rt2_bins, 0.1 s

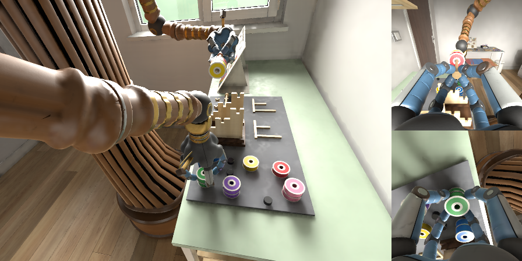R 391 -309 53, 0 0 -100, -37 93 0, 55, tips 0 -36 180, 37 1 180, 0 38 179, -37 0 180. L 441 34 337, -5 -100 2, -70 5 71, 16, tips 0 18 178, 18 0 178, 0 -18 178, -18 0 178. Base. Camera 470 -690 602, -17 73 -66, 99 13 -11

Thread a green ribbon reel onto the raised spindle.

0 128 128 129 128 128 128 203 128 131 127 124 128 127 128 126 127 132 128 127 128 128 128 128 128 128 253 128 128 128 128 128 128 128 128 128 128 128 128 128 128 128
